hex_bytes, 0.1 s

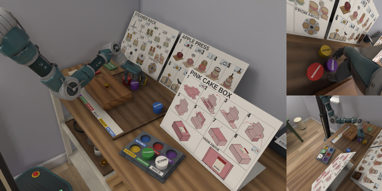R -42 760 1136, 1 100 -1, 100 -1 -3, 62, tips 15 8 124, 24 85 125, 6 85 126, -10 40 66, -22 39 60. Base. Camera 812, 1 60 80, 100 -1 0

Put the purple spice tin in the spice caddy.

8028028088008008005B8800800800800800800800800800800800800800800800800800800
